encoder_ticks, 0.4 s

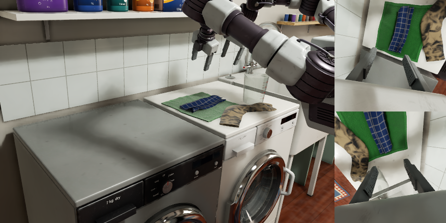R joints 124 26 -118 77 -73 17 48, 652 -226 1075, 32 -2 -95, 95 4 32, 68. L joints 117 13 -101 83 -64 8 74, 641 -11 1083, 41 -27 -87, -91 -5 -42, 68. Torso joints 679. Camera -208 910 1345, 70 -61 -36, -65 -76 3
3458,2342,708,2927,1218,2243,2597,68,3378,2201,898,2991,1315,2136,2888,68,679

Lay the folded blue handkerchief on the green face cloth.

done
